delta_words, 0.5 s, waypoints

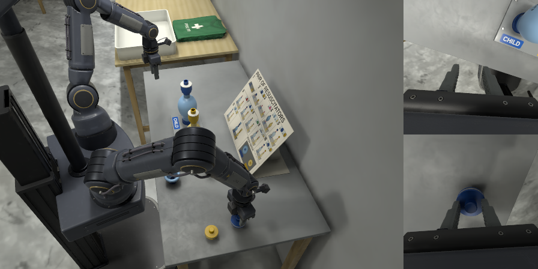R 126 984 526, 0 100 0, 43 0 -90, 38. L -235 807 1191, 0 100 0, 44 0 -90, 42. Base. Camera 1749, -1 72 70, 100 1 0

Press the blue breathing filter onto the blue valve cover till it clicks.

R close 29 L right 0 tipaway 0 B500500500
